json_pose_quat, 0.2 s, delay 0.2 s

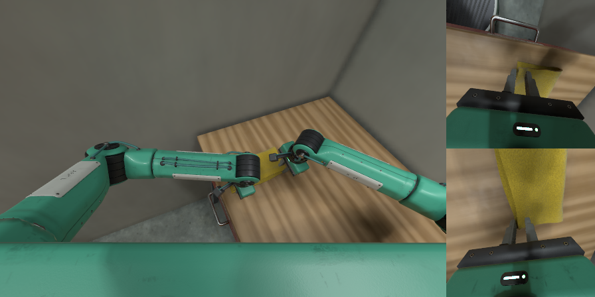R 516 -239 835, 18 8 -98, 90 38 20, 20. L 432 -52 835, 18 7 -98, 90 39 20, 20. Base. Head 0 54. Camera 128 -1 1511, 58 0 -82, 0 -100 0
{"right": {"position": [0.516, -0.239, 0.835], "rotation": [0.054, 0.550, 0.829, 0.083], "gripper": 0.020}, "left": {"position": [0.432, -0.052, 0.835], "rotation": [0.056, 0.548, 0.831, 0.081], "gripper": 0.020}, "base": [0.000, 0.000, 0.000], "head": [0.002, 0.950]}

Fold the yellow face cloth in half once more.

{"right": {"position": [0.492, -0.249, 0.836], "rotation": [0.044, 0.551, 0.831, 0.062]}, "left": {"position": [0.409, -0.061, 0.836], "rotation": [0.045, 0.549, 0.832, 0.060], "gripper": 0.022}}
